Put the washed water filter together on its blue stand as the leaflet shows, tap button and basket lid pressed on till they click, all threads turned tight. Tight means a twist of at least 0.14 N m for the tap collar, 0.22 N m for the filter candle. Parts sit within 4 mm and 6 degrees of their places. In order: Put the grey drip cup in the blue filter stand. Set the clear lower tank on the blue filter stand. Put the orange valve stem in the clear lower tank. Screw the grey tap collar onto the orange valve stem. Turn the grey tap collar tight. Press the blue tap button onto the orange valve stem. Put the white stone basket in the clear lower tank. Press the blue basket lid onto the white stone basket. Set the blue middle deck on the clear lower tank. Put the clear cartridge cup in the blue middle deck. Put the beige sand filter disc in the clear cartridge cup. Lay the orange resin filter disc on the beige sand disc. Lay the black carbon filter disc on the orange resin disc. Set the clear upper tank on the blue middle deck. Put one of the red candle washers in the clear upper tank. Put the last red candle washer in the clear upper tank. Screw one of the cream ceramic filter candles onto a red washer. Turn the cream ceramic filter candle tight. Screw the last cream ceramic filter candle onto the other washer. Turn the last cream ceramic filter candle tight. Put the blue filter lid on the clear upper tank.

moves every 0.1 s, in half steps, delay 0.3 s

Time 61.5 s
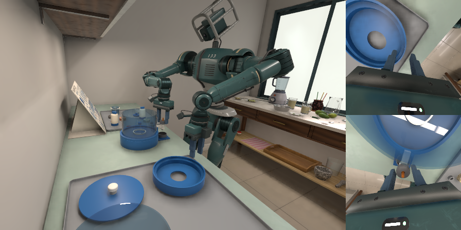C516 R496580472500600499411501547042e468527543 L533585396499600499574501567037e599495405

R500500500500390500500
R500500500500392500500
R500500500500392500500
R500500500498390499500
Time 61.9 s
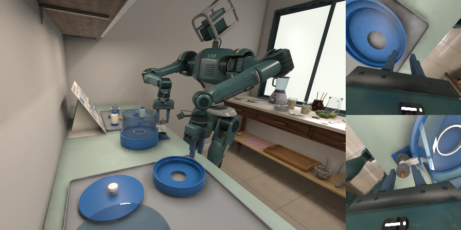C516 R496581472500600499406500465042e466523542 L533585396499600499574501567037e599495405

R500500500500392500500
R500500500500392500500
R500498500500392500500
R500500500500392500500
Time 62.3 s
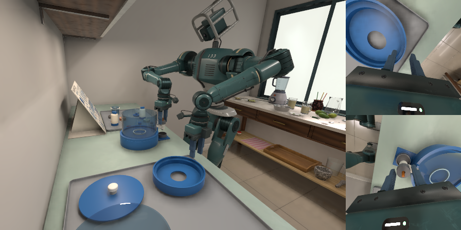C516 R496581473500600499473499404042e465518541 L533585396499600499574501567037e599495405

R500500500500390500500
R500500500500398500500
R500500500500438500500
hold
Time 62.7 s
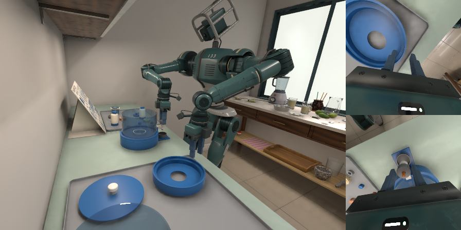C516 R496580472500600499544499410042e465515541 L533585396499600499574501567037e599495405

R500500500500498500500
R500500500500500500460
R500500500500500500460
R500500500500500500460
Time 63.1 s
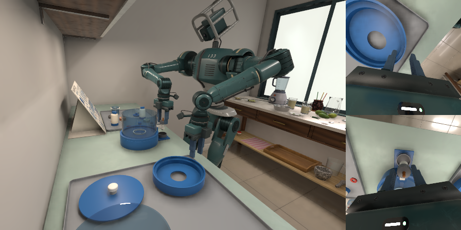C516 R496580472500600499575499433042e465513540 L533585396499600499574501567037e599495405

R500500500500500500466
R500500500500508500500
R500500500500546500500
R500500500500588500500
